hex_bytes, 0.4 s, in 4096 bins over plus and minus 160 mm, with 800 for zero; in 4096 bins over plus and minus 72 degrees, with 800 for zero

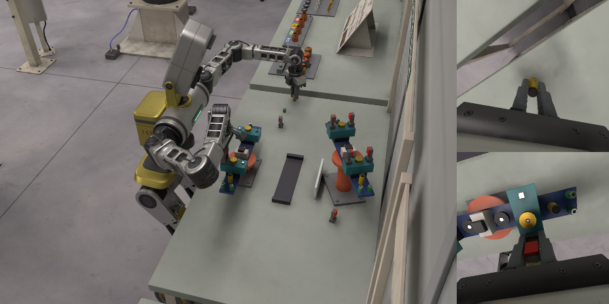R -78 1205 1398, 1 100 0, -30 0 -95, 21. L 247 1327 1974, 0 100 0, 46 0 -89, 17. Base. Camera 2206, -3 64 76, 100 5 0

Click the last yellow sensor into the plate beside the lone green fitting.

800801823800800800FFF7A283E69F7FF8007F2FFF800800800
